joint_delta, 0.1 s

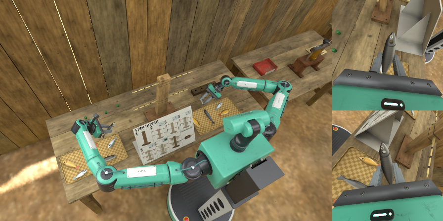R joints 85 63 -91 116 -61 51 -94, 506 -163 200, 0 73 -69, 73 47 50, 28. L joints 98 73 -108 70 -37 86 -96, 573 521 201, 0 -73 -68, -100 -4 4, 28. Torso joints 592. Base. Camera -148 596 1481, 45 -31 -84, -47 -88 8

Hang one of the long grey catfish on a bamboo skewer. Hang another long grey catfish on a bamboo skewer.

R480499532462594491492498 L505489496500573504501498 B500500500
